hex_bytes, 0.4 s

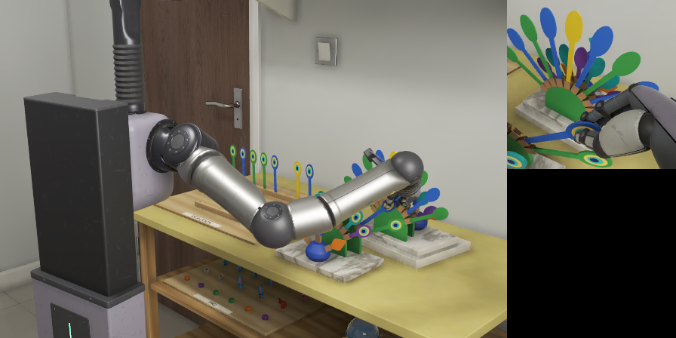R 308 497 1453, -37 79 48, 78 -2 63, 0, tips 12 35 104, 20 43 106, 5 44 105, -9 36 47. Base. Camera 660, 0 27 96, 100 1 0

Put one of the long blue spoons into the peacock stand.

80D7F0867800800800FFF8008008008008008008008008008008008007FF7FF7FD
